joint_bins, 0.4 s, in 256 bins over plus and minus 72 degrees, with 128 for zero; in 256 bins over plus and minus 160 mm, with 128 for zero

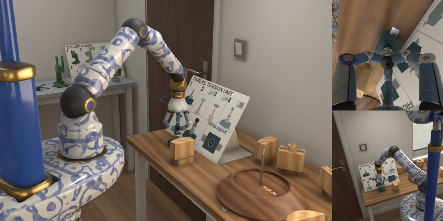R joints -2 50 -3 84 4 46 25, 600 -1 84, 0 1 -100, 88 -47 0, 21, tips 0 -19 132, 16 8 132, -15 10 132. Torso joints 584. Base. Camera -722 -927 719, 76 57 -32, 60 -80 0

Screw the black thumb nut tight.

114 130 108 128 148 130 199 11 128 128 128 128 128 128 128 128 128 128 128 128 128
